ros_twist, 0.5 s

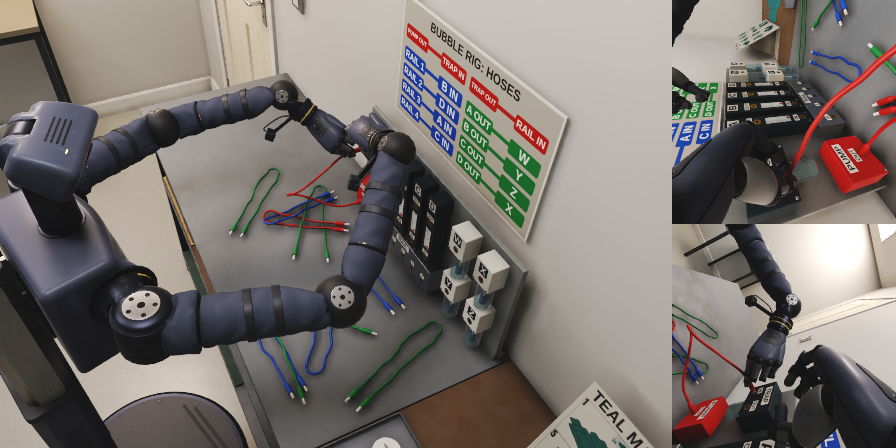R 685 -116 329, 51 32 -80, -6 94 34, 12, tips 18 28 106, 17 66 108, 7 44 74, -10 40 66, -21 39 59. L 746 3 216, 70 -20 -68, 28 96 0, 0, tips 15 -37 125, 16 -55 126, 6 -44 67, -10 -41 59, -22 -41 54. Base. Camera -78 -871 1157, 47 53 -71, 75 -66 0

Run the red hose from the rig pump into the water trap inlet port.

right_twist: {linear: {x: 0.000, y: 0.000, z: 0.000}, angular: {x: 0.00, y: 0.00, z: 0.00}}
right_gripper: {position: 0.012}
right_thumb: {thumb_x: 0.000, thumb_y: 0.000, thumb_z: 0.000}
right_index: {index_x: 0.000, index_y: 0.000, index_z: 0.000}
right_middle: {middle_x: 0.000, middle_y: 0.000, middle_z: 0.000}
right_ring: {ring_x: 0.000, ring_y: 0.000, ring_z: 0.000}
right_little: {little_x: 0.000, little_y: 0.000, little_z: 0.000}
left_twist: {linear: {x: 0.012, y: -0.002, z: 0.001}, angular: {x: 0.00, y: 0.00, z: 0.00}}
left_gripper: {position: 0.000}
left_thumb: {thumb_x: 0.008, thumb_y: -0.046, thumb_z: -0.034}
left_index: {index_x: 0.011, index_y: 0.045, index_z: -0.038}
left_middle: {middle_x: 0.000, middle_y: -0.002, middle_z: -0.006}
left_ring: {ring_x: -0.002, ring_y: -0.003, ring_z: -0.007}
left_little: {little_x: 0.000, little_y: -0.001, little_z: -0.003}
cmd_vel: {linear: {x: 0.000, y: 0.000}, angular: {z: 0.000}}
